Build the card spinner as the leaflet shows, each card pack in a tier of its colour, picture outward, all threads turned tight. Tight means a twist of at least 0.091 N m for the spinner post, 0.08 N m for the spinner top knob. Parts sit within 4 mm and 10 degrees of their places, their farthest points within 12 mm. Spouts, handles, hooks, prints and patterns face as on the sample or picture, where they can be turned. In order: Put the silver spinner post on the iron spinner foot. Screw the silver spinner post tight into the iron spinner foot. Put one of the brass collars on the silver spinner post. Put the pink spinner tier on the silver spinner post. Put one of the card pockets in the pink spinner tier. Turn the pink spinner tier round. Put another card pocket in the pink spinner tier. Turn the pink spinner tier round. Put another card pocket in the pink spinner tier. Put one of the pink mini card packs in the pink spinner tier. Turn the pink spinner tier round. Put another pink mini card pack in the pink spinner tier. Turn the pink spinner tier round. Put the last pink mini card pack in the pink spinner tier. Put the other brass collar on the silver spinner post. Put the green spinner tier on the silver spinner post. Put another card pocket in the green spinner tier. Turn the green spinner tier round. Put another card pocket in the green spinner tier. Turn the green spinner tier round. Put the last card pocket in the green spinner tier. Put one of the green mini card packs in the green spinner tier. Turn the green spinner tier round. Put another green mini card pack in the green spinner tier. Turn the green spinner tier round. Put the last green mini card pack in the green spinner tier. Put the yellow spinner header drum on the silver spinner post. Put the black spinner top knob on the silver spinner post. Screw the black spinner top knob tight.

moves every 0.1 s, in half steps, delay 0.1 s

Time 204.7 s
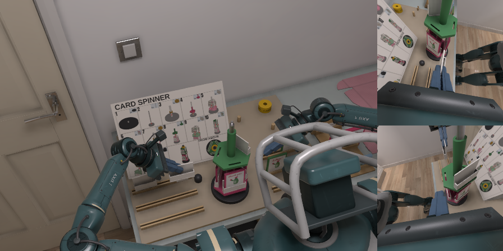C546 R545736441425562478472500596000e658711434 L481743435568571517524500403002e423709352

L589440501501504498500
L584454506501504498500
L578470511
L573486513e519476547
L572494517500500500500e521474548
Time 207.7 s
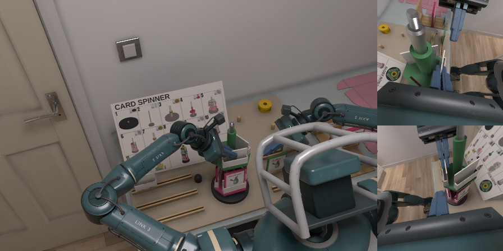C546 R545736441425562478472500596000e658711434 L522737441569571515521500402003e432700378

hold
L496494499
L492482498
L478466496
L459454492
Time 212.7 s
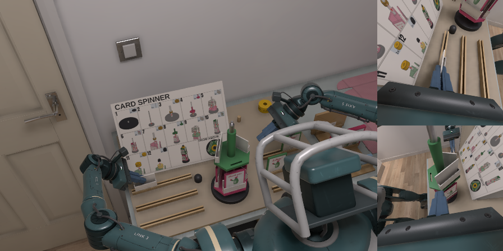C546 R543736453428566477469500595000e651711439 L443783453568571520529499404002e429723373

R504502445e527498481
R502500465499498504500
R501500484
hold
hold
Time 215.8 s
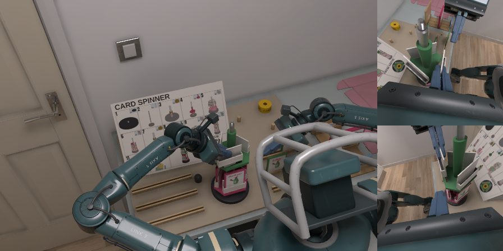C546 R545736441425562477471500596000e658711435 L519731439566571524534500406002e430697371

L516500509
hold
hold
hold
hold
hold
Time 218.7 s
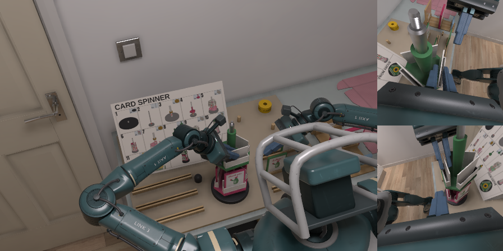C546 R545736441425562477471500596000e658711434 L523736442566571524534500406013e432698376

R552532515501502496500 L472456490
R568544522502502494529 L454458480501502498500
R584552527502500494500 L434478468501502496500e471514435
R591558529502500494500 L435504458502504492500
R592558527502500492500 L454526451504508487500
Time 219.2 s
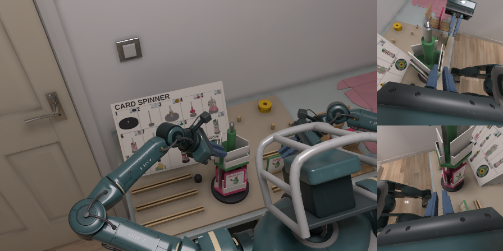C546 R563747446427565479472500596015e668715425 L511728436568569524533500406013e427699366

R591560529502500492500 L473534457504508487487
R591560531502500492500 L485526473503506488500
R588556528502500492500 L494516486
R578548525502500494500
R561538518501500496500 L500502500500500500500
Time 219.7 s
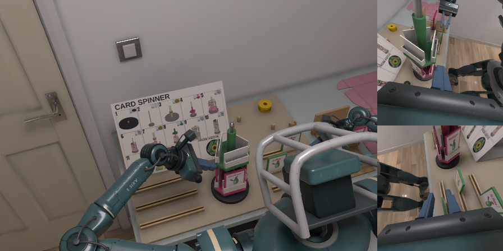C546 R587762454431569480472500596029e677717412 L505735428575562523528500404000e423707352

R540526512501500496500
R521514506 L500500500
hold
R502502501
hold
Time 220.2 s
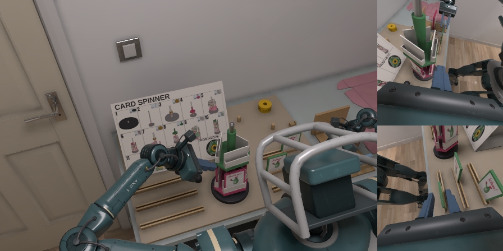C546 R595767456432571480472500596029e678718409 L505735428575562523529500404000e423707352

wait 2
R498508501
R496520501
R492534498500498500500
R490542497
R492538500
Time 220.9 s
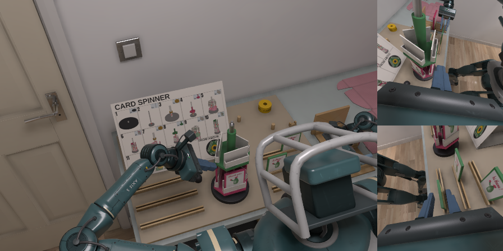C546 R594772455432571480471500596029e678718410 L505735428575562523529500404000e423707352

R496528499
R498514499
hold
hold
R500500500500500500497
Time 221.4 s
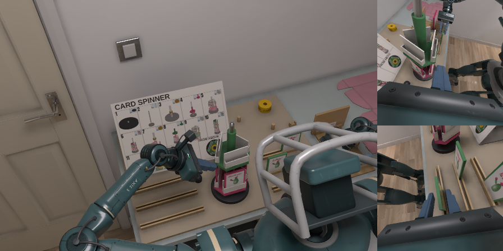C546 R593777455432571480471500596029e677720412 L505735428575562523529500404000e423707352

hold
R500500500500500500497
hold
R500500500500500500497
hold
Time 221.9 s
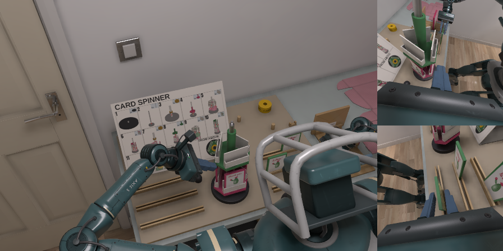C546 R593777455432571480471500596020e677720412 L505735428575562523529500404000e423707352

R500500500500500500497
hold
R500500500500500500497
hold
R500500500500500500497
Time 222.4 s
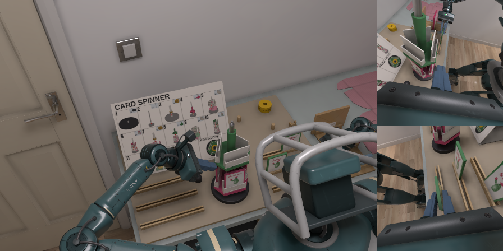C546 R593777455432571480471500596014e677720412 L505735428575562523529500404000e423707352

hold
R500500500500500500497
hold
R500500500500500500497
hold
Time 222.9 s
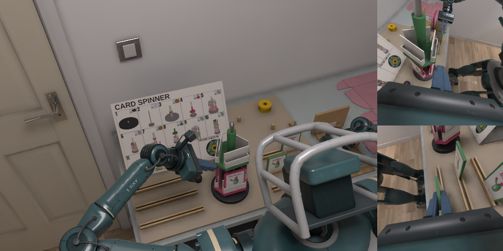C546 R593777455432571480471500596007e677720412 L505735428575562523529500404000e423707352

hold
hold
R500486500
R500470500
R498446499
R492426498
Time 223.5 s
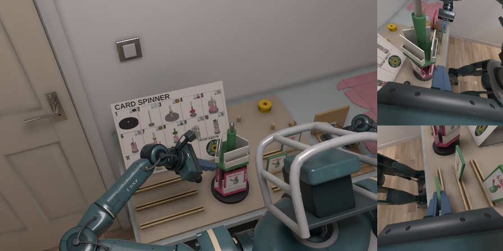C546 R593773455433571479471500596006e677719411 L505735428575562523529500404000e423707352

R473418494
R448420487500498500500e489486524
R430426482e480484538
R422430481500498500500e474486545
R418432480499498502500e464488550
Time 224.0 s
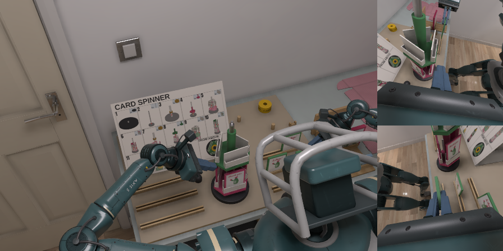C546 R581752453433571479470500595006e675716415 L505735428575562523529500404000e423707352

R419432478498496501500e459482553
R421434479
R420434481500498500500
R418432480
R418434480499498502500
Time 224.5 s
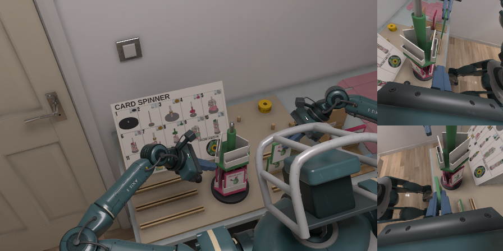C546 R559734447434571477468500595006e664711429 L505734428575562523529500404000e423708352

R418436480499498502500
R420440481e432458540
R424454484500498500500e436460533
R427470485
R431488488
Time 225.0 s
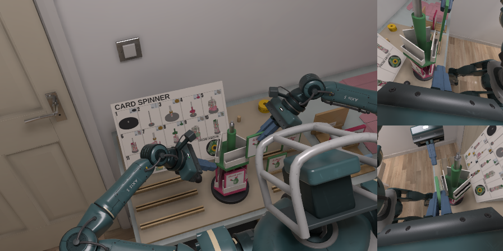C546 R537719443434571476466500594006e646701441 L505735428575562523529500404000e423708352

R434500491
R447504495
R466504496
R484502497
hold
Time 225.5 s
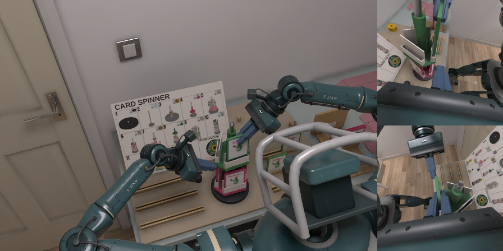C546 R524719441434571476466500594006e632697446 L505735428575562523529500404000e423708352

hold
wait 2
R500504506
R499508510
R498512508
R499516502
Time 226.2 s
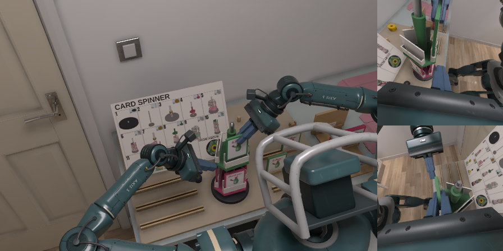C546 R523720442434571476466500594006e632698446 L505735428575562523529500404000e423708352

R500520500
R501522498
R501522496
R503520497
R501512498
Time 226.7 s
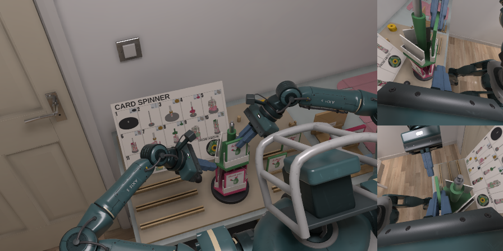C546 R523725442434571476466500594006e633700447 L505735428575562523529500404000e423708352

R500504500
hold
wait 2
R500500500500500500512
hold
hold
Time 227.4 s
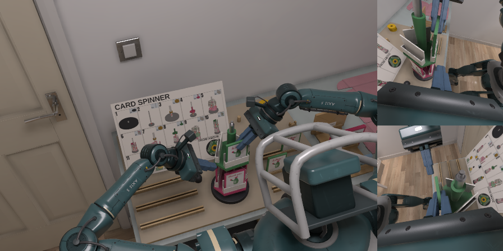C546 R524727441434571476466500594007e633701447 L505735428575562523529500404000e423708352

hold
R502494501
R506484502
R517470507
R532456512
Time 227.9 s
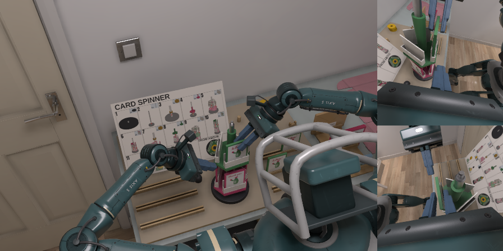C546 R524725442434571476466500594018e633701447 L505735428575562523529500404000e423708352

R551462519e541490483 L498502506
R571486529 L495506515499502502500
R575524535500502500500 L490514535498504506500
R566560538 L484520556498506508500
R555580539500502500511 L479526571497508510500
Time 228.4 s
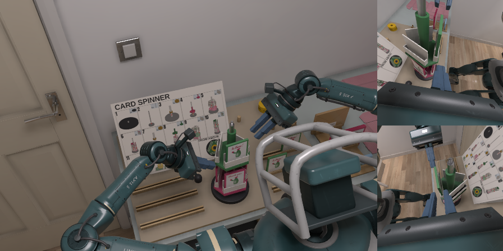C546 R539721448433571477467500594018e645702442 L504736432575563521527500404000e423707356

R549588538500502500500 L477528577497508512500e523490571
R549590538500502500500e538536478 L484528568497506512500
R549590538500504500500 L499526552500504508500
R549588538 L514524525500502506500
R550590536501504498500 L523520500
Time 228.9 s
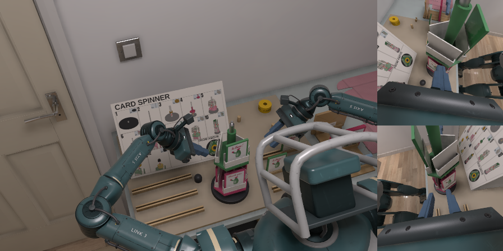C546 R553744458432570478469500595029e656713436 L501743449570570515521500402000e429706373

R546584534 L524510482500498500500
R539574530500502500500 L520504475500494500500
R531556524500502500500 L517500472500488500500
R521538514 L518498466500480500500
R512520508 L524500461500474500500
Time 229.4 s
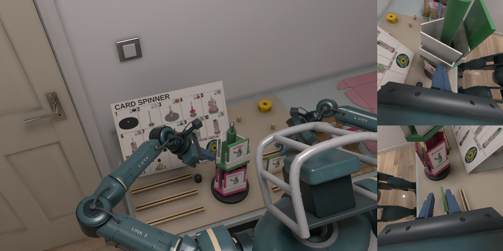C546 R564764466432571479471500596029e661721432 L506746446568571518525500403000e428705372

L528500462500472500500
L531500465500472500500
L536498469501472498500
R500500500 L541498475499472498500
L545500482498472499500
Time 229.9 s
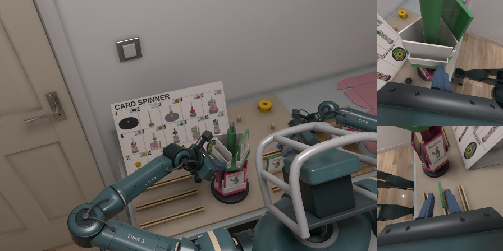C546 R566767467432571480471500596029e661722431 L514746436562571535548501412000e426701364

L547502491498468499500e524452532
L548502500498466499500
L547500510500466500500
L544500519500464500500
L535498523501468498500
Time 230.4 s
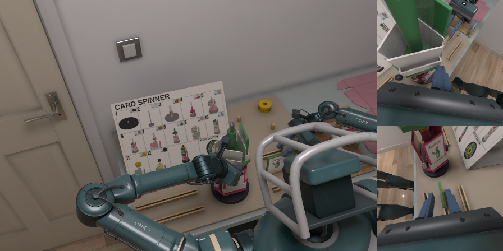C546 R566767467432571480471500596029e661722431 L526746434549571550571501430000e433691374

L524498518501476498500e534490546
L513498512501486498500e524490526
L505500506500494500500
L499500502
hold
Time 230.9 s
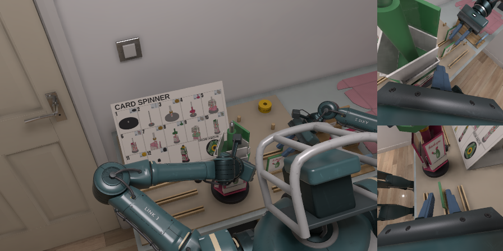C546 R566767467432571480471500596029e661722431 L532746438539571559583500444000e440688384

hold
hold
R498510499 L503498488
R496520499 L505492476
R494536498 L496484465501510498500
R492544500e492508506 L482478461501522496500
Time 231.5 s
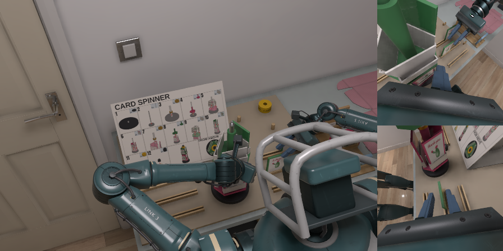C546 R565769467432571480471500596029e661722432 L532745436539571559583501444000e440687384

R492536500 L467480471501530496500e455500418
R496522499 L456484485504532495500e457506412
R498516499500500500497 L453484497504534495500e461526422
R498508499500500500496 L451484498506534495500e463550435
L451486498506534495500e466564446
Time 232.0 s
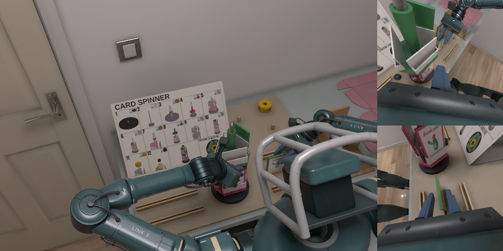C546 R564777466432571480471500596028e659725433 L523740430556568548566499425000e429690364

R500500500500500500497 L449486495504536495500e475568459
L445484494503540497500e481562467
R500500500500500500497 L443484494506540495500e490542476
L456488493506532495500
R502500501500500500497 L474492496503522497500
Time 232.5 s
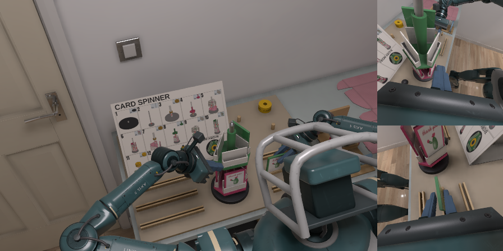C546 R564778466432571479471500596019e659725433 L509736429572563529538499407000e423705353

L490496499
R500500500500500500497 L498498499
hold
R500500500500500500497
hold
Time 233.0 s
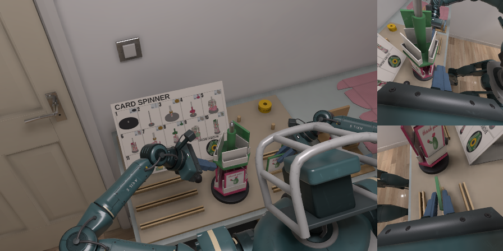C546 R564778466432571479471500596013e659725433 L505734428576561522529500404000e423707352

R500500500500500500497
hold
hold
hold
R500486500
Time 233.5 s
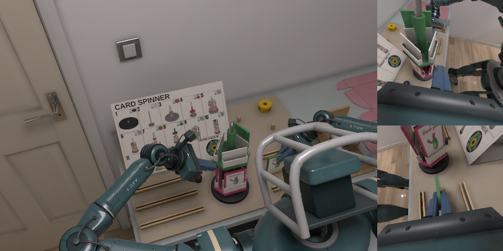C546 R564778466432571479471500596007e659725433 L505734428576562523529500404000e423707352

R500468500
R498442499
R495420494
R487408480
R477404466500502500500
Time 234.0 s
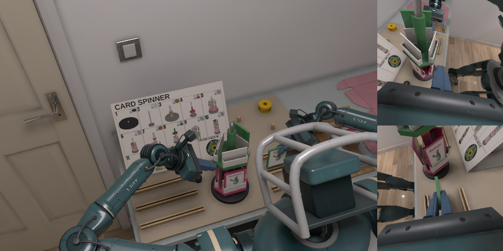C546 R563764465432571480472500596006e660721432 L505734428576562522529500404000e423707352

R469404455
R466406452500502500500e495460503
R465408450500502500500
R463408449500504500500
R463408449
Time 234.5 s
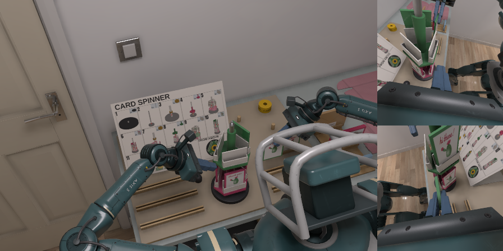C546 R555738453432571482474500597006e660711433 L505734428576562522529500404000e423707352

R462412451499502502500
R452428457498502501500
R441448466
R433472478
R429490487e441472529
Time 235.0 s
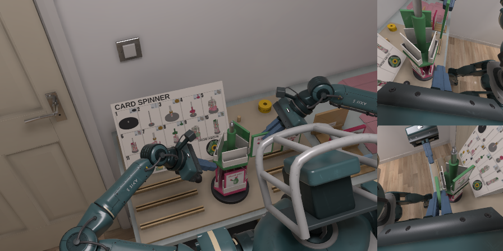C546 R541719443432571483476500597006e651702438 L505734428575562523529500404000e423707352

R428500491
R429504492
R445504494
R463504497
R482502499
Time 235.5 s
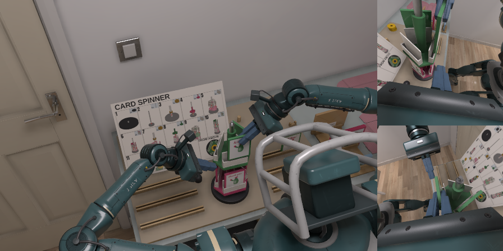C546 R524719441432571483476500597006e636696445 L505735428576562522529500404000e423707352

hold
hold
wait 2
R499502504
R496504507
R495508509
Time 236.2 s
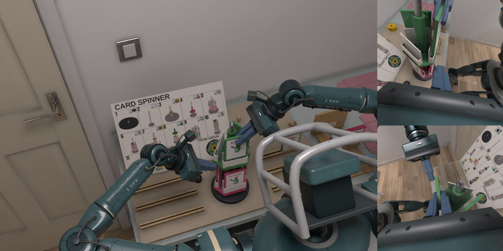C546 R523720441431571483476500597006e633696446 L505734428576562523529500404000e423707352

R496510507
R499512504
R500514500
R501518498
R501520496
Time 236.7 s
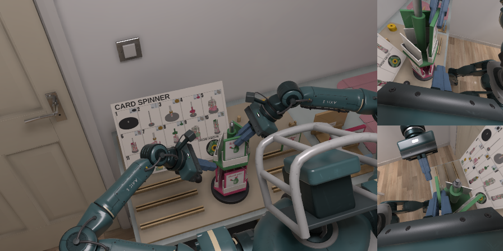C546 R522723442431571483476500597007e633698446 L505734428576562523529500404000e423707352

R501518496
R501516496
R501510498
hold
hold
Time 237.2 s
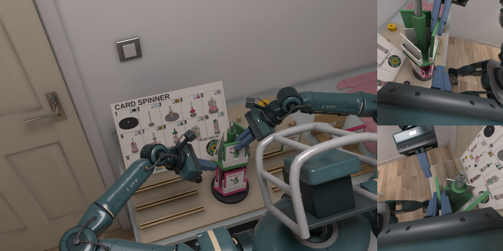C546 R522727441431571483476500597006e634700446 L505734428576562523529500404000e423707352

hold
hold
hold
R500500500500500500511
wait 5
R502498501
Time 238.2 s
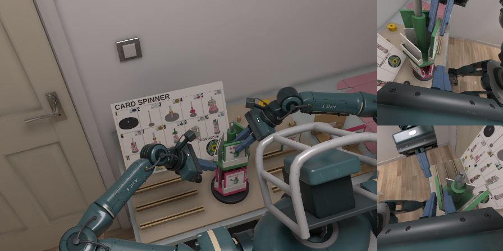C546 R522727441431571483476500597017e634700446 L505734428576562523529500404000e423707352

R506488502
R513474504
R533460508
R554454516 L499500502
R573476528 L497504512499502502500
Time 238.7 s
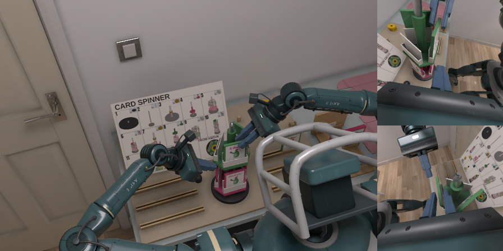C546 R526722442431571483476500597017e636699445 L505735428576562523529500404000e423707352

R584510541e565518471 L494510527499504504500
R582544555e562536473 L487518550498504506500
R572562565500498500511e549540477 L482524568497506510500
R565572569e539542480 L477528577497508512500
R565572569501498498500 L479528579499508510500
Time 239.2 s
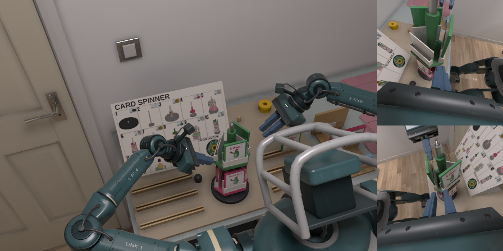C546 R546726454431570482475500597021e652705438 L503738438573565519525500403000e425706362

R566572567 L491528566499506510500
R566572567500498500500 L505528545498504508500
R566572567 L517522513
R566572567 L522514488
R566572567502498499500 L522506475502498501500
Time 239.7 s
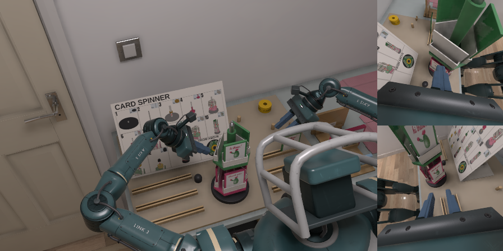C546 R564746472432570481474501596028e658715434 L502745452570571513520499402000e430706376

R566570565 L517502470502494501500
R559566561 L515500465500486500500
R551556553500498500500 L521500458500476500500e485486458
R537540538 L527500458500472500500e487480459
R522526523 L530500461500472500500e491480466
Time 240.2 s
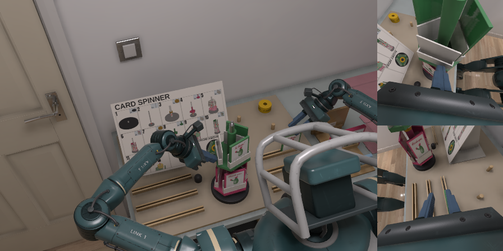C546 R581764489432570480472500596028e656722435 L507746443567571521530500405000e427705369

R509512511 L533500466498472499500e499476481
R503504503 L538500470498472499500
L545498476500470500500
L547500483500468500500
L548500493498466499500
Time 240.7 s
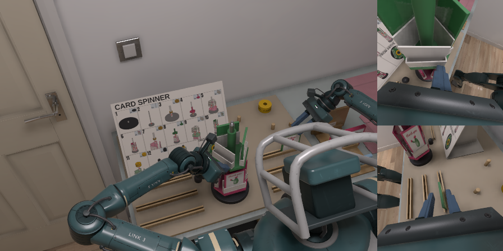C546 R584767492432571480472500596028e655723436 L517746434559571539554501416000e427697364

L549500504499466498500
L547500516499464498500e545464566
L543500523500464500500e548470571
L532498524500470500500
L522498519501478498500
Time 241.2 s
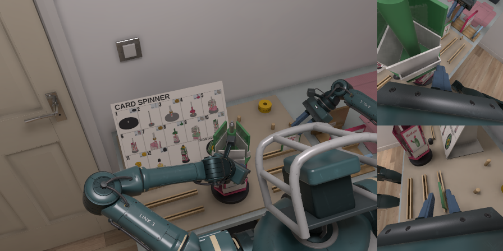C546 R584767492432571480472500596028e655723436 L529746436544571555578501437000e437687379

L509500511
L503500503
hold
hold
hold
